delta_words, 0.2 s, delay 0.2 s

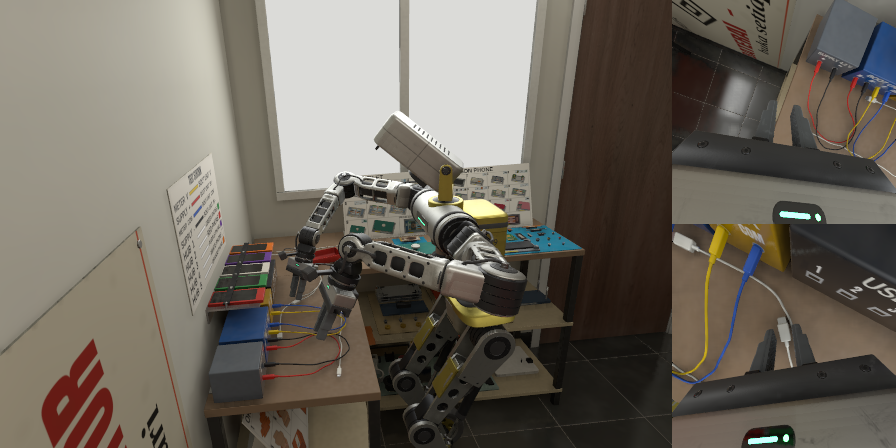R -180 708 1249, -28 92 -27, -70 0 71, 24. L -65 535 779, -42 90 -9, -22 0 97, 21. Base. Camera 740, -2 34 94, 100 6 0

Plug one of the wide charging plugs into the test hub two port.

R down 12 tipaway 0 L right 0 B500500500
